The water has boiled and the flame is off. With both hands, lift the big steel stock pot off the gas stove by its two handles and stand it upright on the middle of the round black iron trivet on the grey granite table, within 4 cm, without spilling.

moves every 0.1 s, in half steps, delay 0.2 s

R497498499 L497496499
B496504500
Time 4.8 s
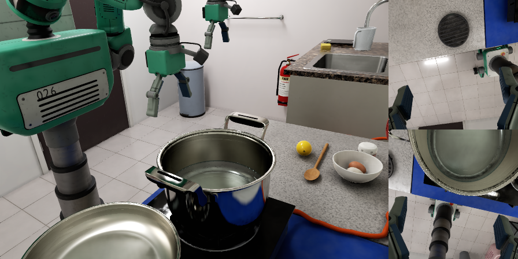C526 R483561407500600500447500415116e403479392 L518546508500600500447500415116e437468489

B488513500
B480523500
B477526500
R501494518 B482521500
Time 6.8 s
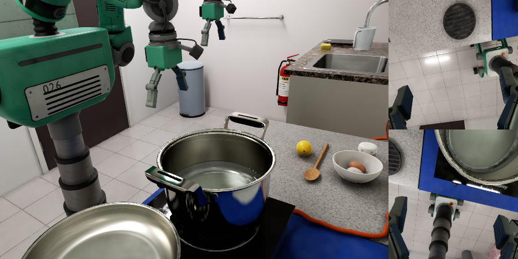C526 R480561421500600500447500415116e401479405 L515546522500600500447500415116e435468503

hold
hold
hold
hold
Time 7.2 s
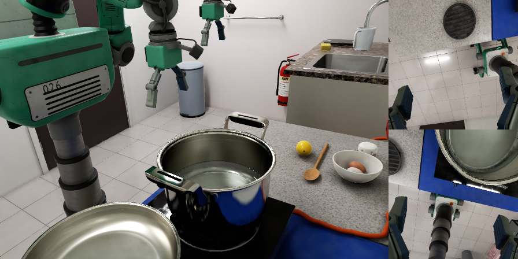C526 R480561421500600500447500415116e401479405 L515546522500600500447500415116e435468503

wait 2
R496496493 L498498490
R497496484502500498492 L501498475498500500492
R497494470503502497500 L504496454
R496490456503502497483 L506498435496502501483e511504493
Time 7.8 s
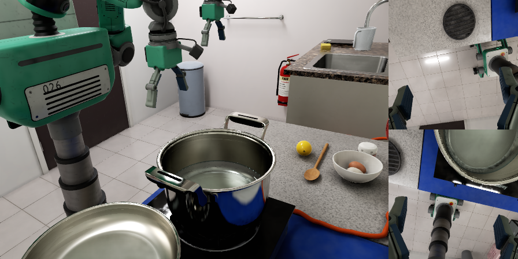C526 R481561419501600501447501415116e401479404 L516546518500600499447499415116e435469502

R497488441503502495500 L510500416494502501500e515498511
R496488435505502495491 L513500403492502502491e522496518
R495490433505502495500 L514500398493502504500e531498518
R497490431505502495492 L514502396493502504492e536506506
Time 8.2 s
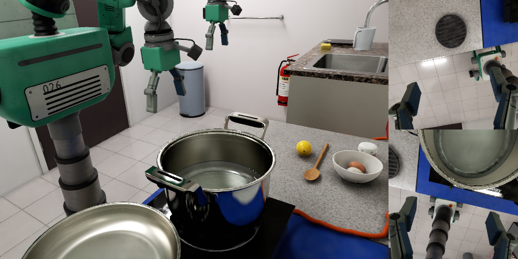C526 R480559406504600504446505416090e398479396 L519547499498600495446495416090e437469503

R497490431505502495500 L514504397492502502500e539510501
R496490429505504495491 L514506398492502502491e541516491
R495490431505504495500 L514506398492502502500e546520488
R495492431505502495491 L514510398492502502491e550522487
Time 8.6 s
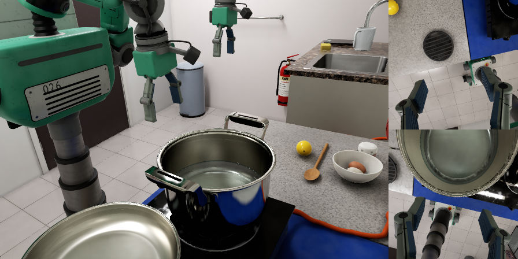C526 R480557391508599508444511418072e394480386 L523548477495599491445490417072e444471503

R497494431505502495500 L514510398492502502500e549528481
R497496433505502493492 L515512400492502502492e555532481
R495498433503502495500 L515516400492504502500e554540476
R497500433503504495500 L515516400490502502500
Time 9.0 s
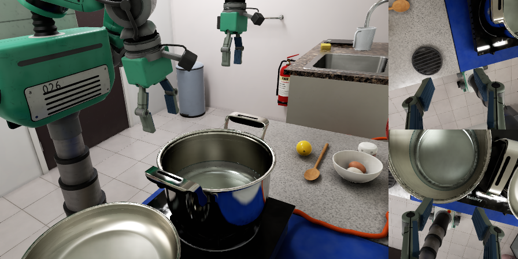C526 R480557378512599511444516419054e391483377 L526551457493599487444485419054e454476499

R499504433505504495500 L513522403490502502500
R500508436505502495500 L512524405492502502500
R500516445503502495500 L510528416492502502500
R501520457503502495497 L507532429494502501497
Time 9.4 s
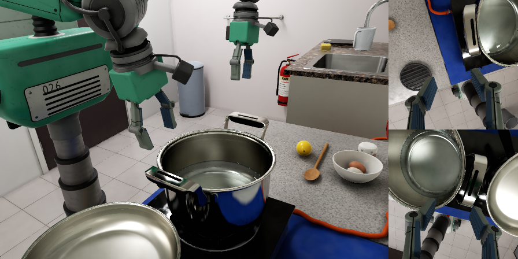C526 R480559361516598515443522421054e389488369 L529557433490598481443479421054e463486491

R503522475503502495500 L503532450494502501500e539546483
R504522489 L501530467e533536491
R502516500 L501520485496500499500
R501508504 L499514496
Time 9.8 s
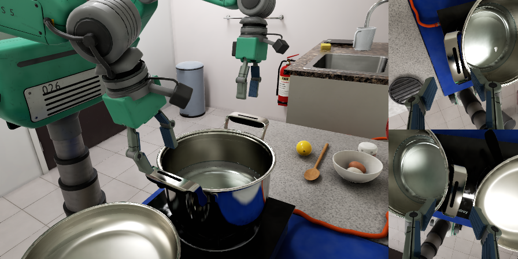C526 R481565355518597517442525422051e389492364 L530564422489597479442476422052e470495486

R499502506500500498500 L498504500498500500500
R499498504
hold
L497498505
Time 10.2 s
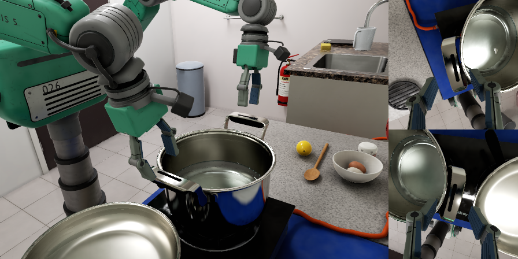C526 R481566355519597517442525422051e389492363 L530565421489597478442475422051e470496486

hold
hold
hold
hold
R499496504
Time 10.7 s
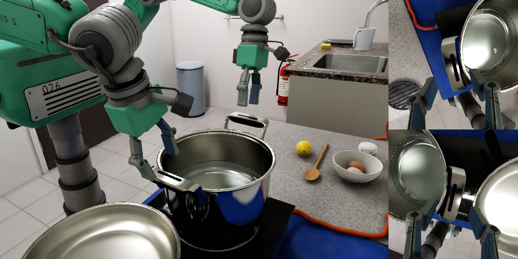C526 R481566355519597517442525422051e389492363 L530566421489597478442475422051e470496486

R497494507 L497494507
L498494509
hold
R499496504
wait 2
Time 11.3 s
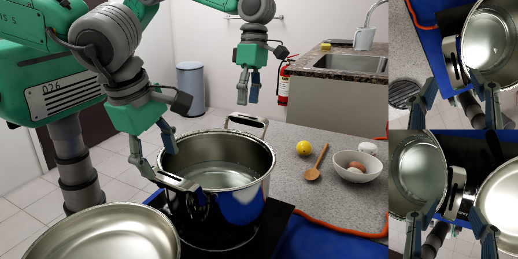C526 R481565356519597517442525422051e389492364 L530565421489597478442475422051e470495486

R499500504 L498502502
R501506506 L498508500
R504520507 L495520497
R506532507 L494532493
R506536509 L494536493
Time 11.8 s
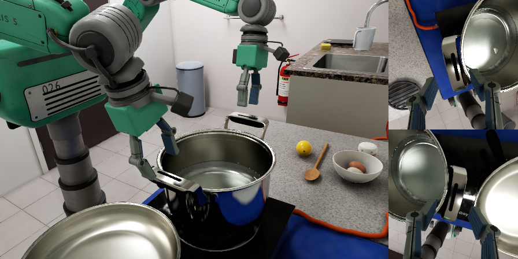C526 R482568356519597517442525422051e390492364 L530568421489597478442475422051e470496486

R506534509 L495536495
R506528509500500500500 L495530497
R504522507 L495522497
R501512506 L498514498
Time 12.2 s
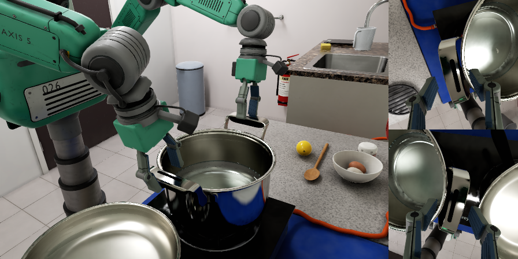C526 R483576357519597517442525422051e393495363 L529576419489597478442475422051e471499484

R499506506 L498508500
R499502504
L497498505
R498496502500500500460 L497496505500500500460
